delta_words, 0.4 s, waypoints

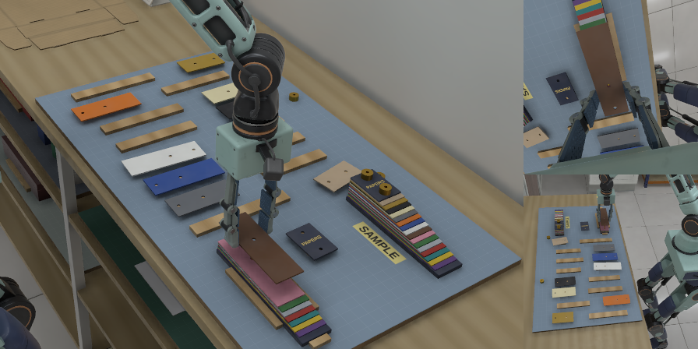R 24 800 937, 0 100 0, -83 0 -56, 49. Base. Camera 894, 3 60 80, 100 -5 0

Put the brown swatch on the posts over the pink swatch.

R left 1 down 3 away 1 tipaway 0 close 4 B500500500
